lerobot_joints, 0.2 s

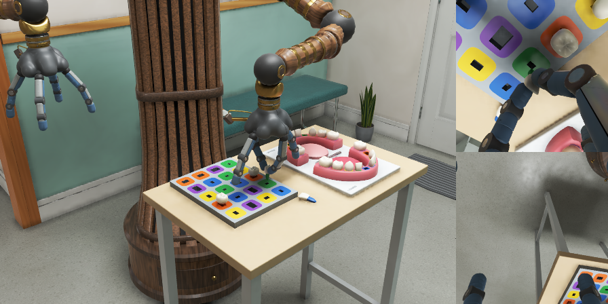R joints 74 77 -91 121 78 -96 -43, 557 -378 231, 0 0 -100, 0 100 0, 195, tips 0 -110 179, 109 0 179, 0 109 179, -109 0 179. L joints 46 65 -94 93 64 -87 81, 696 215 72, 0 0 -100, -84 -54 0, 6, tips 0 13 179, 119 0 176, 0 -13 179, -117 0 177. Torso joints 410. Base. Camera 1859 -44 689, -89 11 -43, 13 99 -2
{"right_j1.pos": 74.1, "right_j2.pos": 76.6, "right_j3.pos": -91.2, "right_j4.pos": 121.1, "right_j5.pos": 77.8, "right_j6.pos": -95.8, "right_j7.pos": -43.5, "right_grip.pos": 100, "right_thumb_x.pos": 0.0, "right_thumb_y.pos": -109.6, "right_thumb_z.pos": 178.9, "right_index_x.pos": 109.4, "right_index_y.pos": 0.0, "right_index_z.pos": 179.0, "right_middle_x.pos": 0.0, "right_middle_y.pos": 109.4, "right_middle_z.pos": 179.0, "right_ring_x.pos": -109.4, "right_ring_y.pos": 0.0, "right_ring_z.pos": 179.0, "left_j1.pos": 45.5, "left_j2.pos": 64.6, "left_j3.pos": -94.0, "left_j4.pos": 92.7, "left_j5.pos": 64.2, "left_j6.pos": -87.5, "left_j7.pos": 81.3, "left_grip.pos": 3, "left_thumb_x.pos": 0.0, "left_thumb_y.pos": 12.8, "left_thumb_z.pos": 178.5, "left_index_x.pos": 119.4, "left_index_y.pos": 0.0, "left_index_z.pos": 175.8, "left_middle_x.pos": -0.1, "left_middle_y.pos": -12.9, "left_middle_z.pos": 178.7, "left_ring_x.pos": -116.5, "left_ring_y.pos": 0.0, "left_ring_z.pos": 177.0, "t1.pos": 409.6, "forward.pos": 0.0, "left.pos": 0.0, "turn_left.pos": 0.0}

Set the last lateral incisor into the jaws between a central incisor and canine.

{"right_j1.pos": 74.1, "right_j2.pos": 76.6, "right_j3.pos": -91.2, "right_j4.pos": 121.1, "right_j5.pos": 77.8, "right_j6.pos": -95.8, "right_j7.pos": -43.5, "right_grip.pos": 100, "right_thumb_x.pos": 0.0, "right_thumb_y.pos": -109.6, "right_thumb_z.pos": 178.9, "right_index_x.pos": 109.4, "right_index_y.pos": 0.0, "right_index_z.pos": 179.0, "right_middle_x.pos": 0.0, "right_middle_y.pos": 109.4, "right_middle_z.pos": 179.0, "right_ring_x.pos": -109.4, "right_ring_y.pos": 0.0, "right_ring_z.pos": 179.0, "left_j1.pos": 45.5, "left_j2.pos": 64.8, "left_j3.pos": -93.9, "left_j4.pos": 92.8, "left_j5.pos": 64.4, "left_j6.pos": -87.7, "left_j7.pos": 80.9, "left_grip.pos": 0, "left_thumb_x.pos": 0.0, "left_thumb_y.pos": 2.1, "left_thumb_z.pos": 172.8, "left_index_x.pos": 117.8, "left_index_y.pos": 0.0, "left_index_z.pos": 176.6, "left_middle_x.pos": -0.1, "left_middle_y.pos": 1.9, "left_middle_z.pos": 169.7, "left_ring_x.pos": -116.0, "left_ring_y.pos": 0.0, "left_ring_z.pos": 177.3, "t1.pos": 409.7, "forward.pos": 0.0, "left.pos": 0.0, "turn_left.pos": 0.0}
